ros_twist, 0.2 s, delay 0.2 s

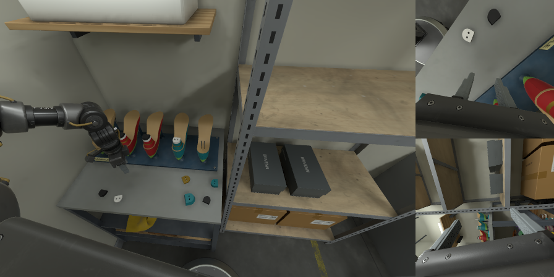R 75 -215 -26, 99 9 10, 11 -11 -99, 110. L 434 480 127, 0 0 -100, 77 63 0, 46. Base. Camera 128 19 743, 67 16 -73, 23 -97 0

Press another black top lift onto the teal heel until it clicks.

right_twist: {linear: {x: 0.000, y: 0.000, z: 0.000}, angular: {x: 0.00, y: 0.00, z: 0.00}}
right_gripper: {position: 0.110}
left_twist: {linear: {x: -0.168, y: 0.176, z: -0.105}, angular: {x: 0.03, y: 0.01, z: -1.02}}
left_gripper: {position: 0.046}
cmd_vel: {linear: {x: 0.000, y: 0.000}, angular: {z: 0.00}}
